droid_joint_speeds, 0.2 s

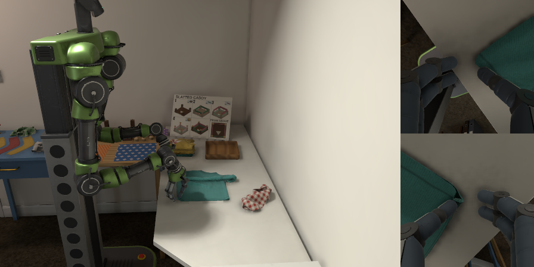R joints -25 -14 115 9 -68 165, 378 -66 27, -8 -6 -99, -76 -64 10, 26, tips 0 -22 146, 12 21 146, -12 21 147. L joints 2 -29 126 22 -70 140, 316 199 31, -9 5 -99, 81 -58 -10, 25, tips 0 22 145, 12 -20 146, -12 -20 146. Torso joints 641. Base. Camera 427 -1431 914, 5 92 -38, 100 -5 0

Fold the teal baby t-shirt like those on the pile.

[-0.03, -0.13, 0.11, -0.01, 0.02, 0.03, 0.77, 0.000, -0.006, 0.000, 0.000, 0.005, 0.000, 0.000, 0.000, 0.000, 0.10, -0.14, 0.07, 0.05, 0.03, -0.12, 0.77, 0.000, 0.005, 0.000, 0.000, 0.000, 0.000, 0.000, 0.000, 0.000, 0.000, 0.000, 0.000, 0.00]
